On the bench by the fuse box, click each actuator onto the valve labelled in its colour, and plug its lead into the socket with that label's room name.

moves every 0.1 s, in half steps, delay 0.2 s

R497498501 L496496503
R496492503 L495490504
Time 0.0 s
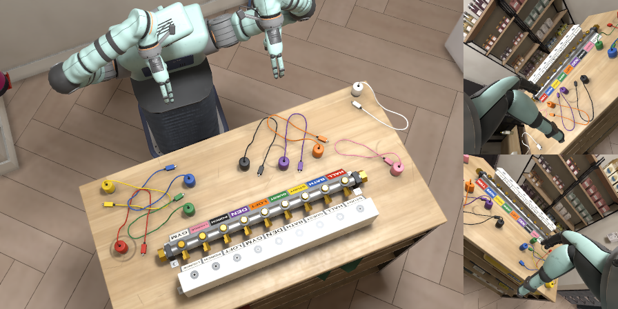C566 R437818443500600500530500404080t513490603i518589604m503590605e365805445 L516810457500600500470500595081t513510603i518411604m503410605e540821517

R496480507498500499500e489476517 L495480506498500499500e496480512
R495466509e481454528 L495466509e495462522
R494454512e482442531 L494452512e494448521
R494448508e485442528 L495446511e492444516
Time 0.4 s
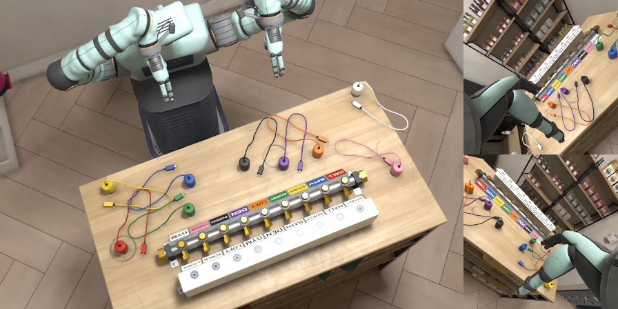C566 R437815443500600500529500404080t513490603i518589604m503590605e365803447 L515807458500600500470500595081t513510603i518411604m503410605e539819519

R496444503498500499500e490442529 L496444503e489442512
R499452497e492448520 L497450496e492448512
R497456496e494452517 L499456497e495452511
R496456498e494452517 L498456499498500499500e494454511
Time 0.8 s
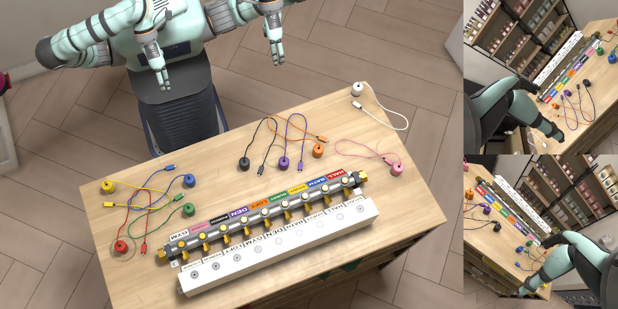C566 R437803445500600499530499404080t513490603i518589604m503590605e361786456 L515794459500600499470501595081t513510603i518411604m503410605e537804524

R497460501e495456513 L496460503e496456512
R498460504e496456512 L496460503e494456511
R497458501e497456514 L497458501e494454508
R498460499e497456514 L497458501500500500500e495456506
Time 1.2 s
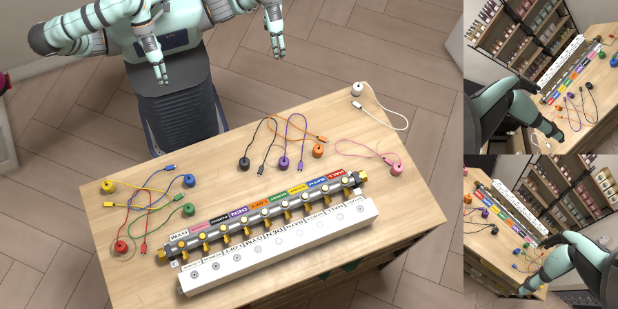C566 R437794445500600499530499404080t513490603i518589604m503590605e359776460 L515786459500600499470501596081t513510603i518411604m503410605e536793527

R498462499e497458510 L496460500e495456506
R496462498e499458511 L498460499e495456506
R496462498e499458511 L498462499e495458504
R498460499502500501500e501456512 L498462499500500500500e495458502
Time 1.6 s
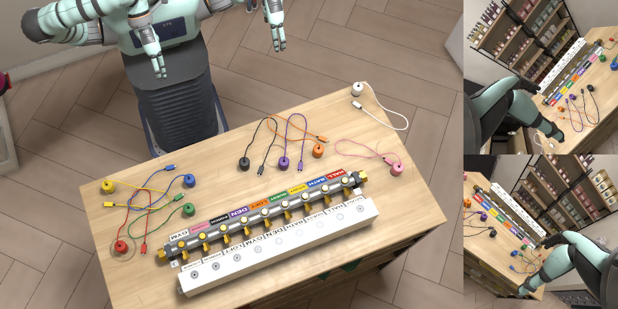C566 R437786444500600499529499404080t513490603i518589604m503590605e359766464 L515777459500600499470501596081t513510603i518411604m503410605e534783529

R498462499e501456512 L499462497e496458503
R499472497e496460507 L499470497e497460505
R499484497501500498500e496474503 L497482496502500501500e501474503
R497494496e498490499 L496494498
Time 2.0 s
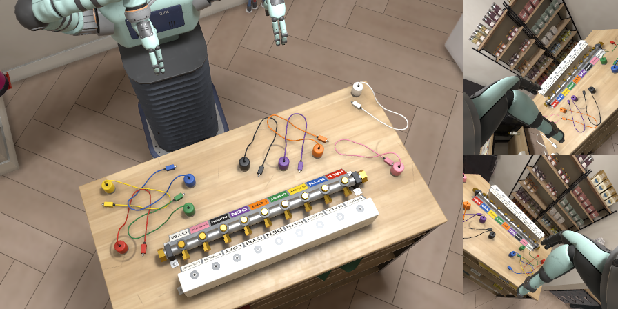C566 R437778444499600500530500404080t513490603i518589604m503590605e358756466 L515770458500600499470501596081t513510603i518411604m503410605e534774531

hold
L498496499
hold
hold
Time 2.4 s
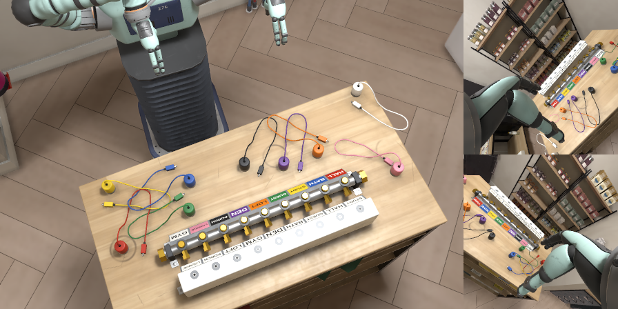C566 R437778443500600500529500404080t513490603i518589604m503590605e358755466 L516770457499600500470499596081t513510603i518411604m503410605e534773530

B501501500
B506505501
B515512503
B525519505
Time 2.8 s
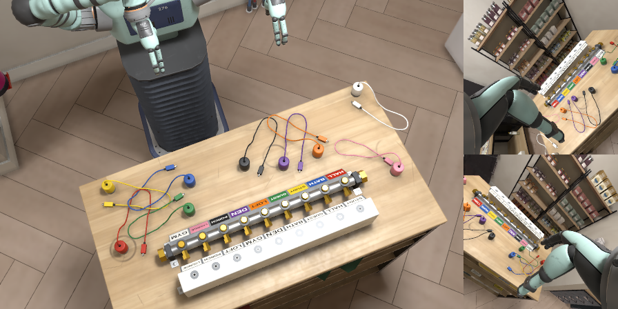C566 R437778443500600500529500404080t513490603i518589604m503590605e358755466 L516769457500600500470500596081t513510603i518411604m503410605e534773530

B534526507
B540532509
B545536510
B549538510
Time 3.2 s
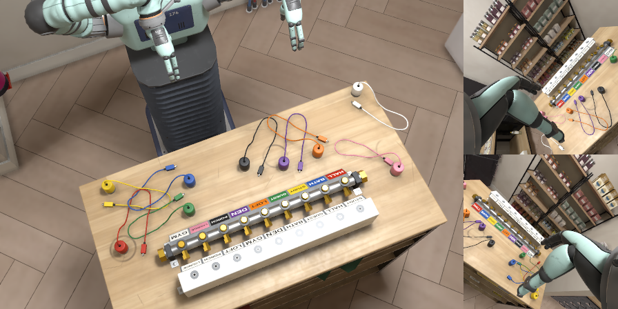C566 R454778433500600500532500405080t513490603i518589604m503590605e375755455 L532770449500600500468500595081t513510603i518411604m503410605e549773522

B550539510
B550539510
B548537510
B543534509
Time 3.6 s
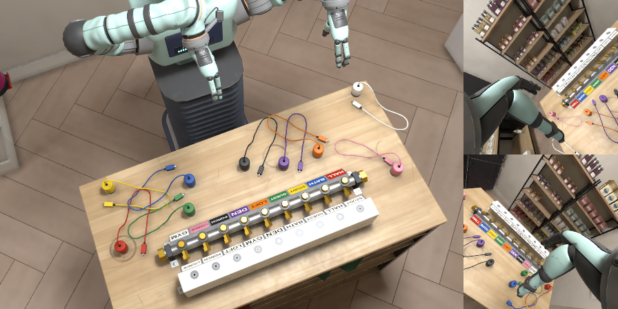C566 R481778418500600500534500406080t513490603i518589604m503590605e401755438 L559770437499600500466500594081t513510603i518411604m503410605e573773511

B537530508
B530524506
B521516505
B512509503
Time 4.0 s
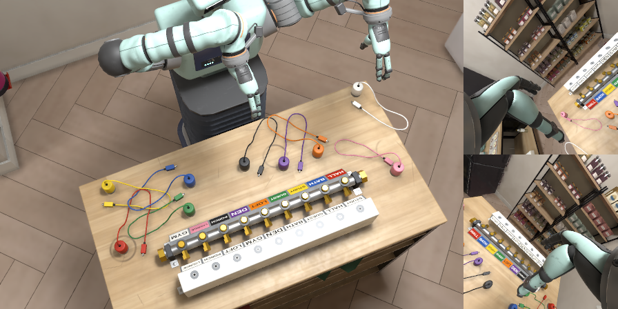C566 R501778409500600500537500407080t513490603i518589604m503590605e417755428 L578770429499600500463499593081t513510603i518411604m503410605e587773505

hold
hold
hold
hold
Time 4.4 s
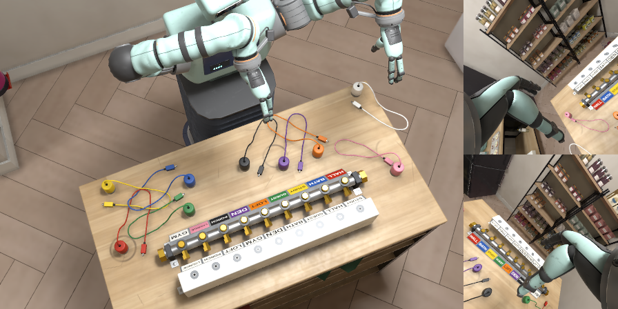C566 R505778407500600500537500407080t513490603i518589604m503590605e423755424 L582769427500600500463500593081t513510603i518411604m503410605e594773502

hold
hold
hold
hold
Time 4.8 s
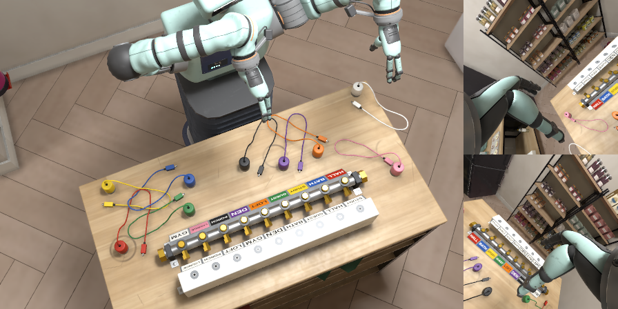C566 R505778406500600500537500407080t513490603i518589604m503590605e424755423 L582770427499600500463500593081t513510603i518411604m503410605e594773502

hold
E494507
R497498501 E475530
E449561
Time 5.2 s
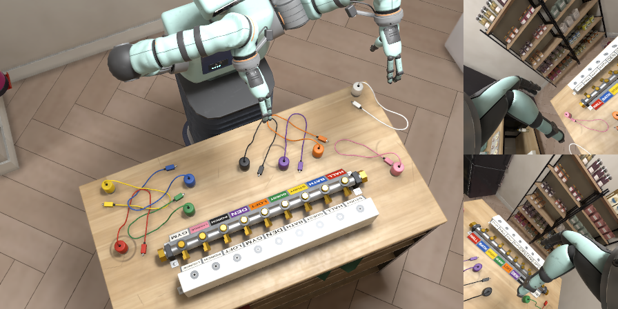C566 R505778407500600500537500407080t513490603i518589604m503590605e424755423 L582769427500600500463500593081t513510603i518411604m503410605e594773502

E426589
E417599
E426589
L495496503 E451559
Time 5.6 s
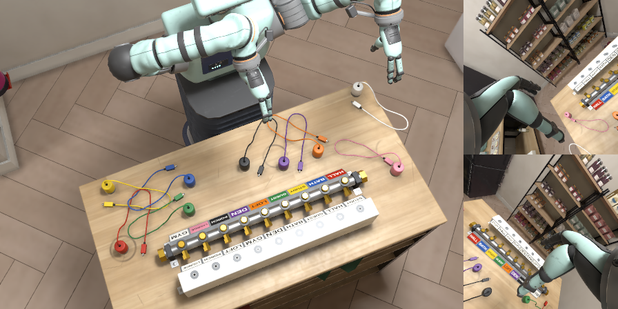C566 R505778406500600500537500407080t513490603i518589604m503590605e424755423 L582770427499600500463500593081t513510603i518411604m503410605e594773502

hold
hold
hold
hold
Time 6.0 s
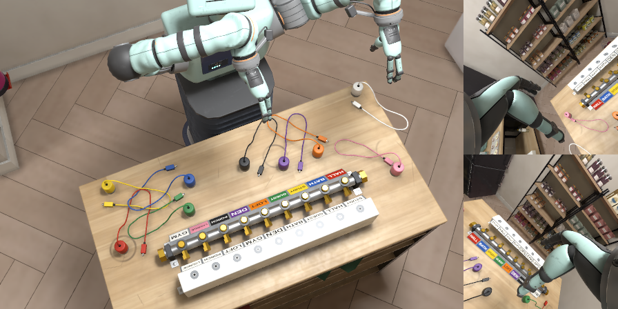C566 R505778407500600500537500407080t513490603i518589604m503590605e424755423 L582770427499600500463500593081t513510603i518411604m503410605e594773502

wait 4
Ri501500500
Ri502500500m501500500
Rm502500500
hold
hold
hold
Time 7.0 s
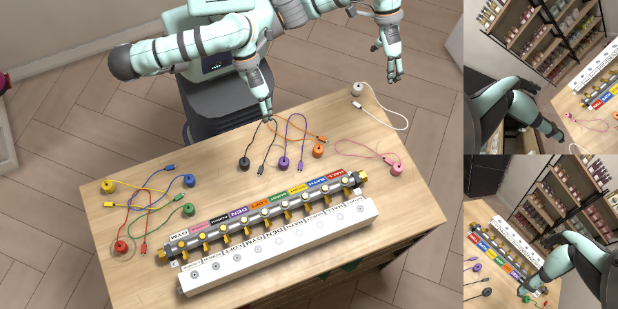C566 R505778406500600500537500407080t513490603i520589604m505590605e424755423 L582770427499600500463500593081t513510603i518411604m503410605e594773502

hold
R492522503500512500500t500502501i500495501m500498500
R486548502500524500500t500507501i500490501m500492500
R482566502500536500500t500512501i500493501m500488500
R481576504500544500500t500511501i500495500m500489500
R483582504500550500500i500496500m500495500
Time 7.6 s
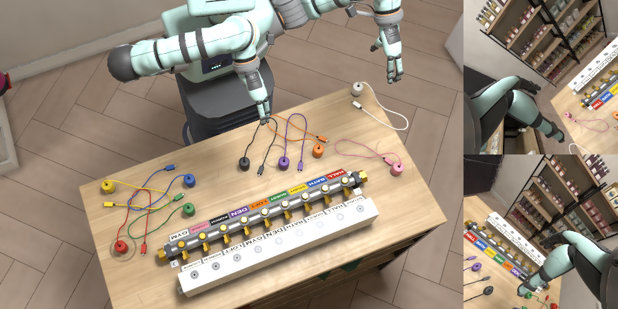C566 R504785407500600500525500403077t513493604i520581605m505585605e424756422 L582770427499600500463500593081t513510603i518411604m503410605e594773502

R484584502500554500500t500499499m500497500
R486584502500556500500t500497498m500499500
R486582502500556500500t500500499
R485582504500554500500t500506501i500496500m500496500
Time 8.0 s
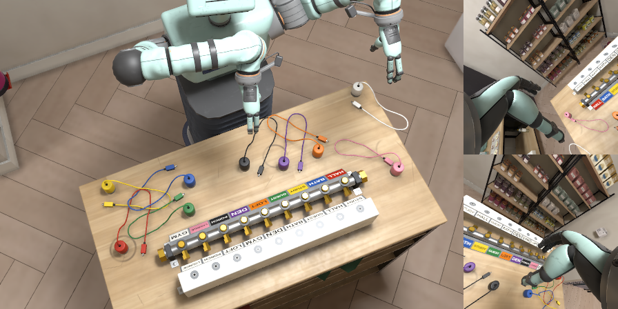C566 R501802407500600500492500400062t513502605i520577605m505577605e428757421 L582770427499600500463500593081t513510603i518411604m503410605e594773502

R485582504502554500500t500502500i500499500m500499500
R486584502502554500500m500501500
R486584502500556500500m500502500e545550463
R486584502500556500500
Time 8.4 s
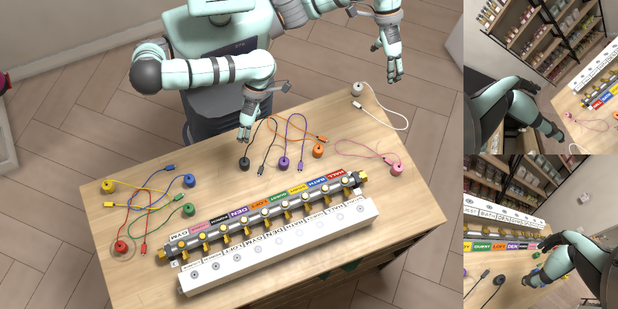C566 R498823407500600500447500415058t513504605i520575606m505575605e440764415 L582770427499600500463500593081t513510603i518411604m503410605e594773502

R486584502500554500500
R488584502500554500500
R488584502500552500500
R488584502500542500500
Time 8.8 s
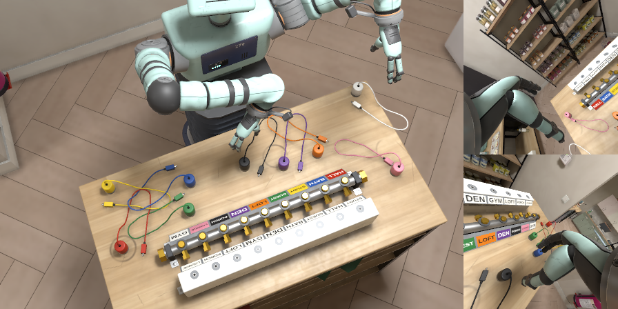C566 R496840407500600500420500440060t513503605i520575606m505576605e446773409 L582770427499600500463500593081t513510603i518411604m503410605e594773502

R490578503500532500500
R492562503500518498500e505562474
R494544503500508498500
R496524501
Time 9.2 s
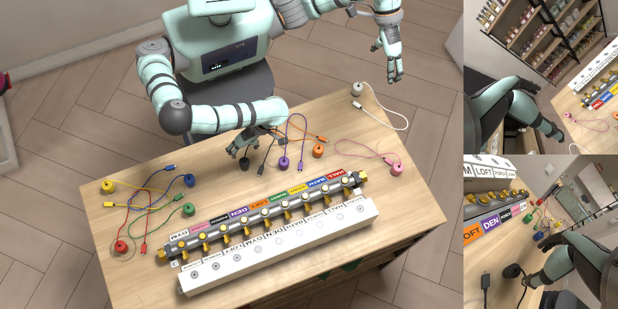C566 R494860408499600500404500470060t513502605i520575606m505576605e451792400 L582770427499600500463500593081t513510603i518411604m503410605e594773502

R496508501
hold
hold
hold
